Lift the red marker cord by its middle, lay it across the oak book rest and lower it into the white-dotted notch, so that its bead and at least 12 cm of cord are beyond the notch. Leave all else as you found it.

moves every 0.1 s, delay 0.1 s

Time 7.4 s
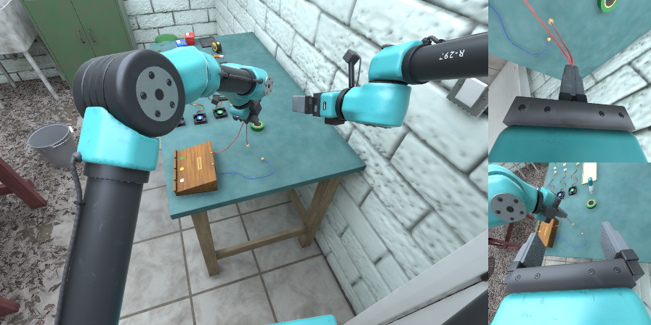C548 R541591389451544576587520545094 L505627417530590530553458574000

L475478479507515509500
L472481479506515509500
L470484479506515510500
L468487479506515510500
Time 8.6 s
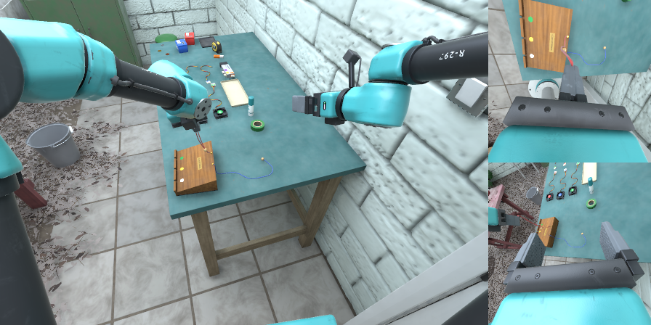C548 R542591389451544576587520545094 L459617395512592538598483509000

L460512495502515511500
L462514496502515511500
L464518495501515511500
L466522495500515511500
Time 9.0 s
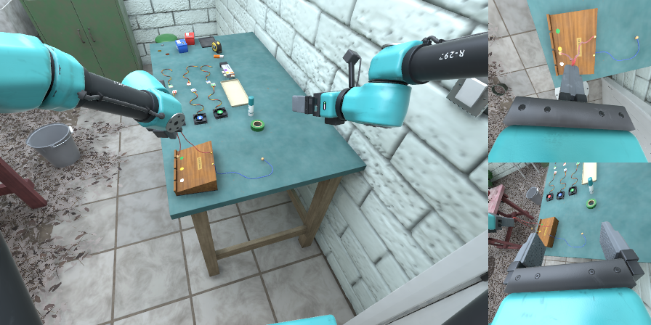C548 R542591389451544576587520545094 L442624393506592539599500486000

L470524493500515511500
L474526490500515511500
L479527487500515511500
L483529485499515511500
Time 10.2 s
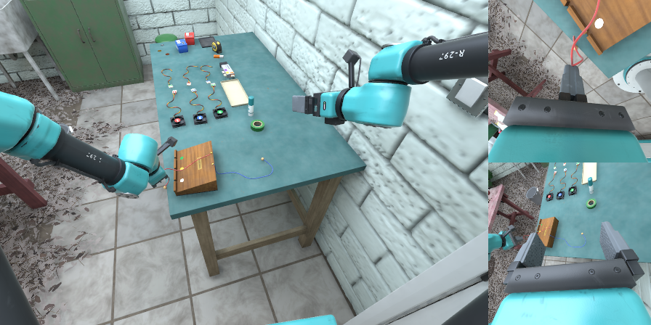C548 R541591389451544576587520545094 L428655376490593536567533433000

L501505497499502501500
hold
hold
hold
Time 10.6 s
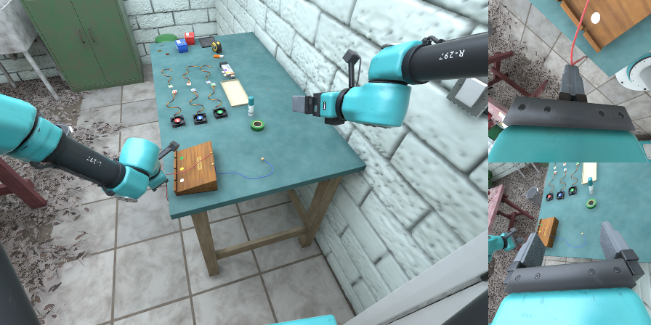C548 R541591389451544576587520545094 L428656375490593535565533432000

hold
hold
hold
hold
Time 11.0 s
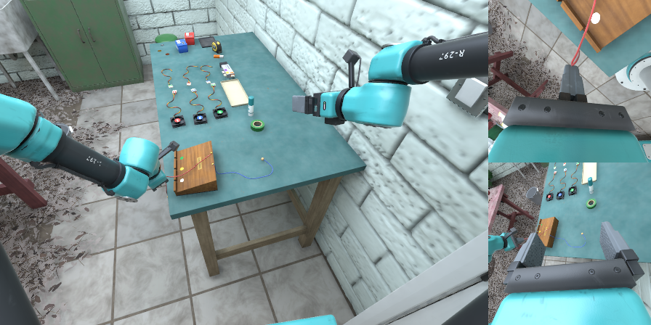C548 R541591389451544576587520545094 L428656375490593535565533432000

hold
hold
hold
hold
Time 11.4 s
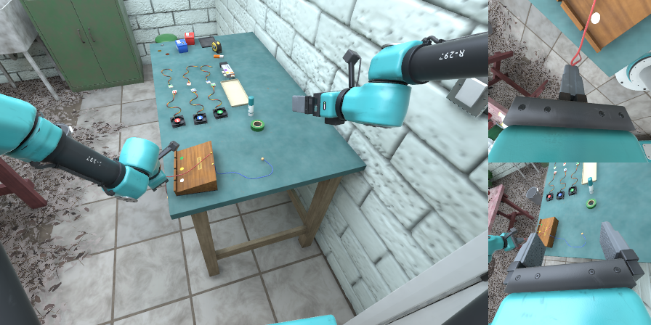C548 R541591389451544576587520545094 L428656375490593535565533432000

hold
hold
hold
hold
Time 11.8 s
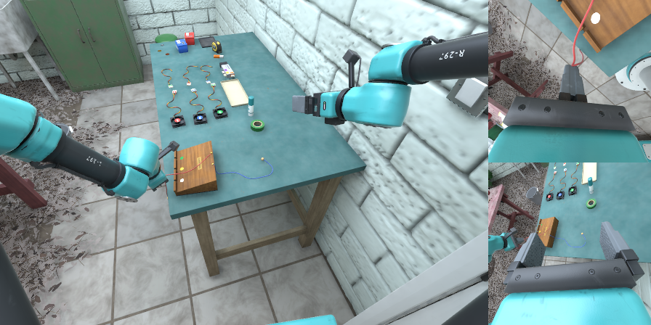C548 R541591389451544576587520545094 L428656375490593535565533432000

hold
hold
hold
hold
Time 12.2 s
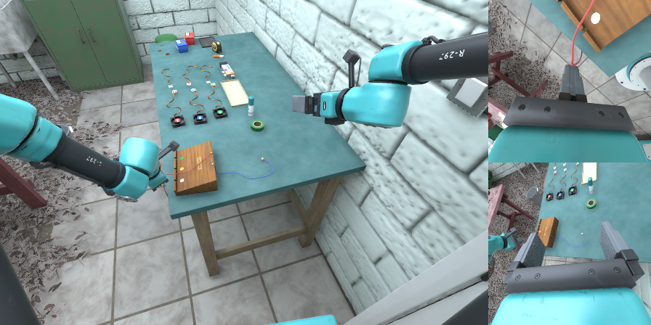C548 R541591389451544576587520545094 L428656375490593535565533432000

hold
hold
hold
hold
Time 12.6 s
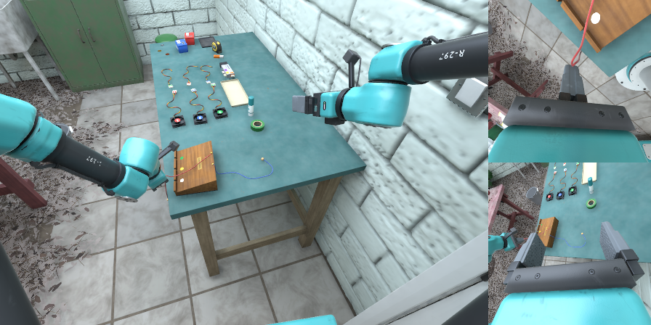C548 R541591389451544576587520545094 L428656375490593535565533432000

hold
hold
hold
hold
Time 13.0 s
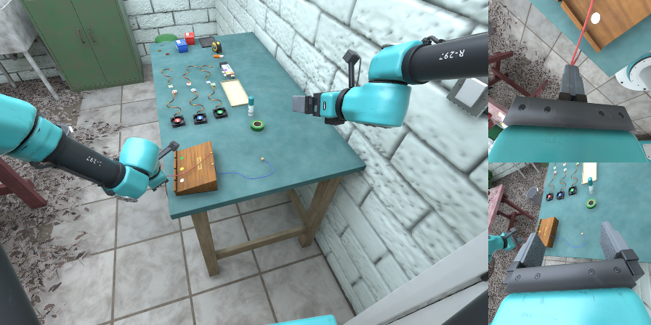C548 R541591389451544576587520545094 L428656375490593535565533432000

hold
hold
hold
hold
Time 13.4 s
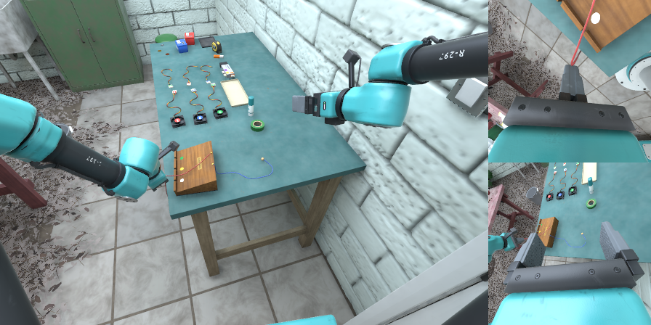C548 R541591389451544576587520545094 L428656375490593535565533432000

hold
hold
hold
L499501499
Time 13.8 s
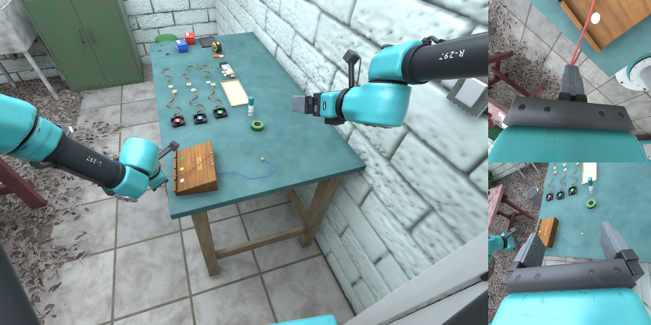C548 R541591389451544576587520545094 L428656375490593535565533432000

L495508495
L492517492
L494522494
L498524498
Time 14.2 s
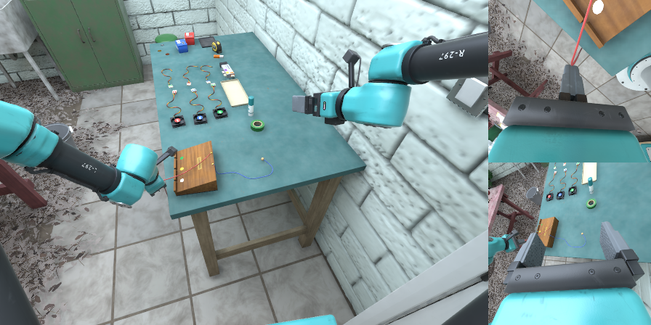C548 R541591389451544576587520545094 L426662373490593535565533432000

L500523500
L501520501
L502516502
L502513503
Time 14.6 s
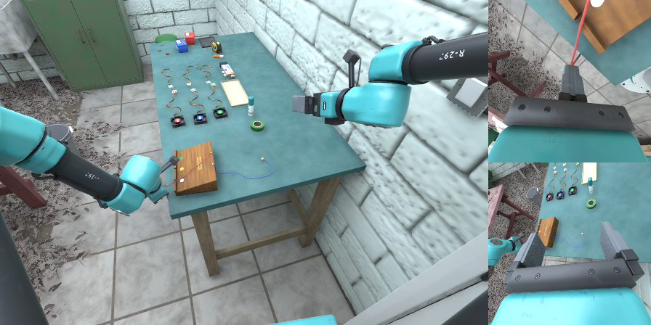C548 R541591389451544576587520545094 L426671373490593535565533432000

L500509505
L497505507
L495503509
L494502510
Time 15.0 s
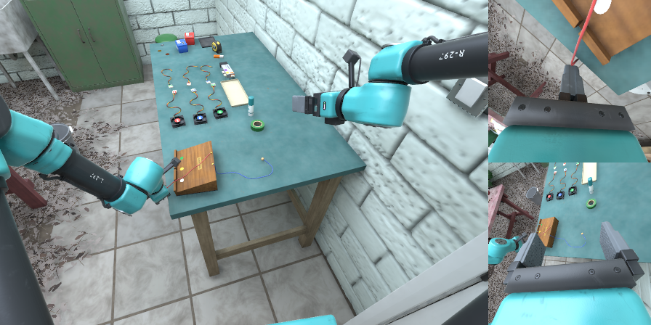C548 R541591389451544576587520545094 L425674376490593535565533432000

L494501511
L494500511
L495500509
L496499507
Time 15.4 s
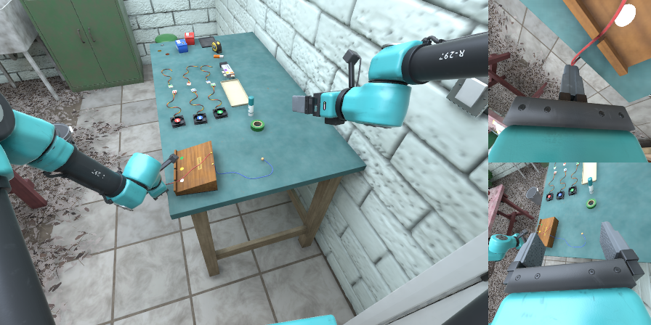C548 R541591389451544576587520545094 L423674381490593535565533432000

hold
L499499501
hold
hold
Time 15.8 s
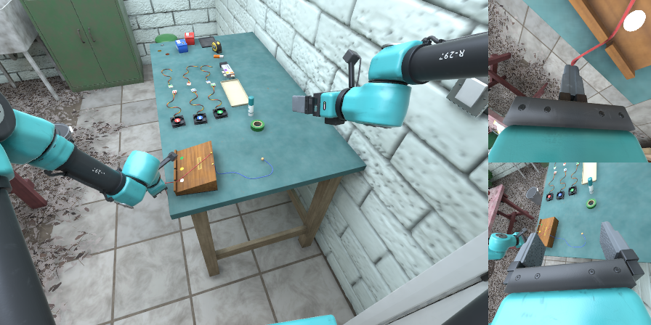C548 R541591389451544576587520545094 L422674382490593535565533432000

hold
hold
hold
hold
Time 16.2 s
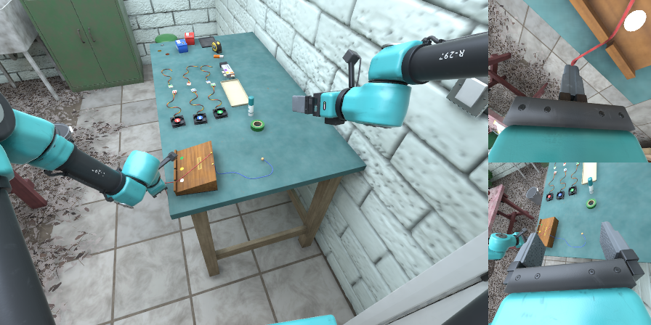C548 R541591389451544576587520545094 L422674382490593535565533432000

hold
hold
hold
hold
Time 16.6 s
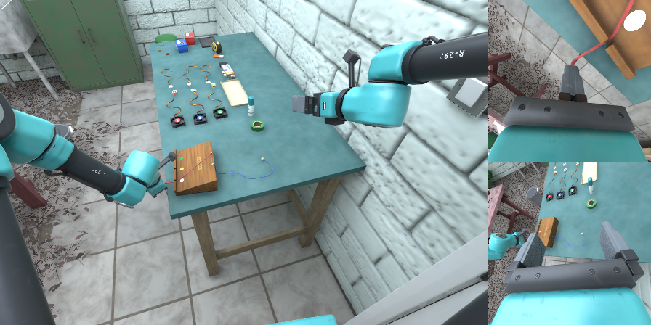C548 R541591389451544576587520545094 L422674382490593535565533432000

hold
L500500500500500500520
hold
hold
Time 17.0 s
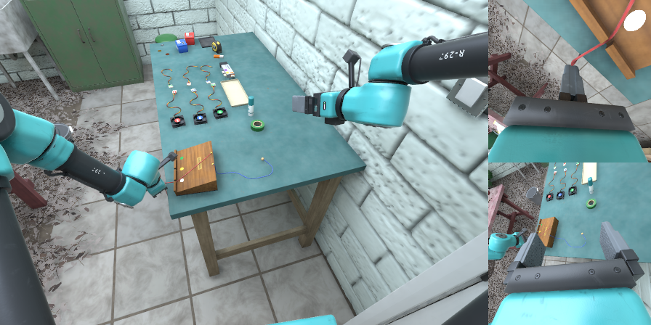C548 R541591389451544576587520545094 L422674382490593535565533432000

hold
hold
hold
hold
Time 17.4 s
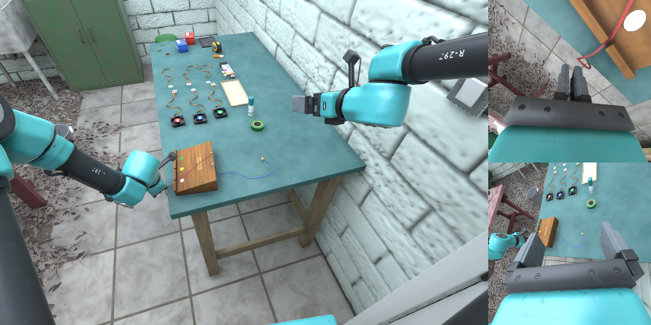C548 R541591389451544576587520545094 L422674382490593535565533432016

hold
L498496499500500500520
L495489497
L490478494500500500540
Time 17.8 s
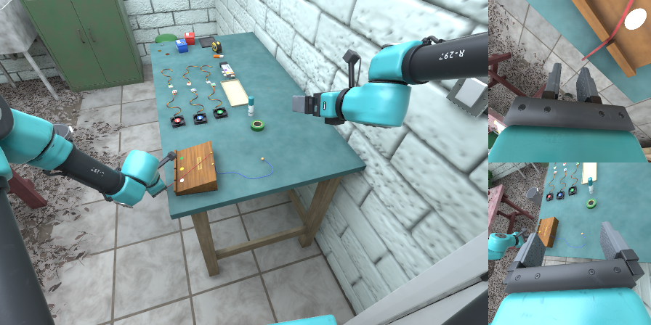C548 R541591389451544576587520545094 L421672381490593535565533432038

L484465491500500500532
L480457489500500501540
L480456488500500500538
L482462490
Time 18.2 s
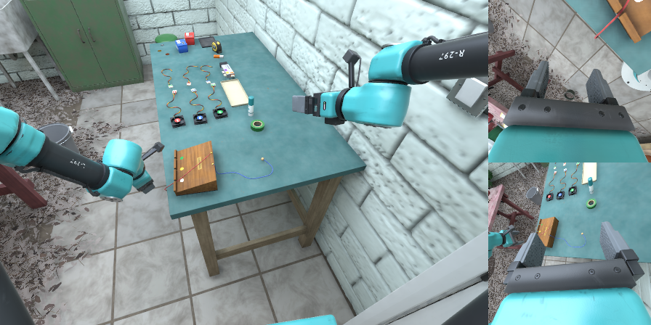C548 R542591389451544576587520545094 L413655376490593536565533432074

L487473493
L493485496
L497493498
hold
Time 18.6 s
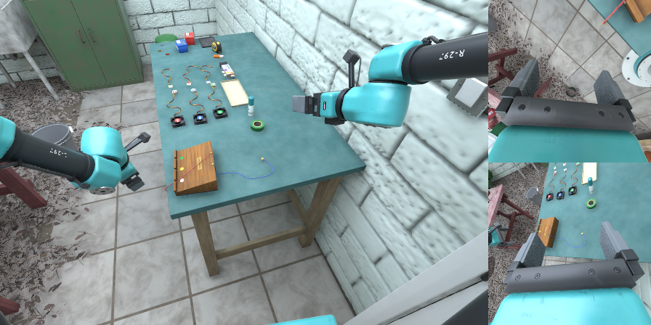C548 R541591389451544576587520545094 L409646374490593536565533432094

hold
hold
hold
hold
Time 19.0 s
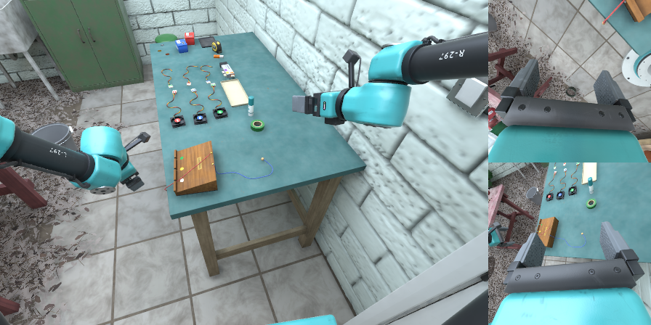C548 R541591389451544576587520545094 L410646374490593536565533432094

hold
hold
hold
hold
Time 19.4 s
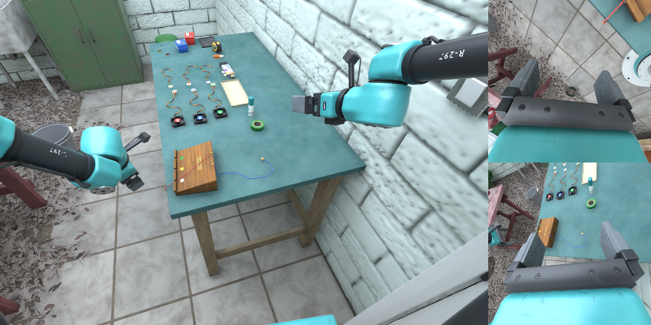C548 R541591389451544576587520545094 L410647374490593536565533432094

hold
hold
hold
hold
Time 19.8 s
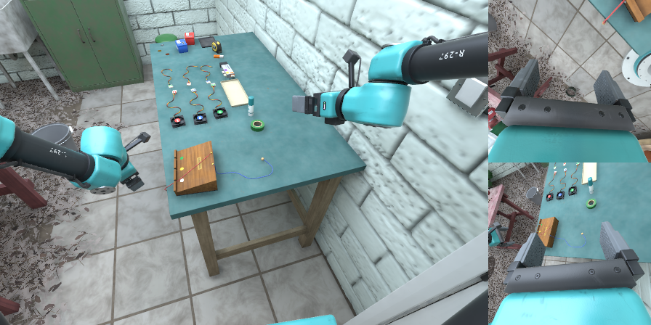C548 R541591389451544576587520545094 L410647374490593536565533432094

hold
hold
hold
hold
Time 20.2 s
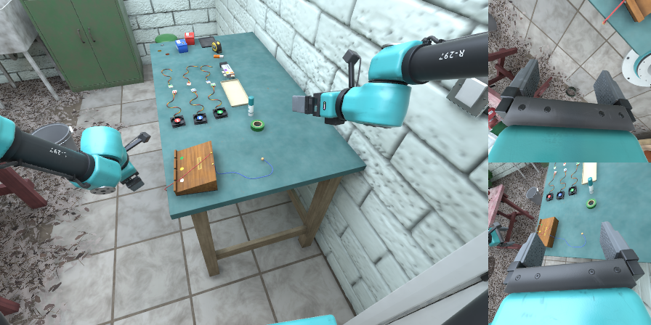C548 R541591389451544576587520545094 L410647374490593536565533432094

done
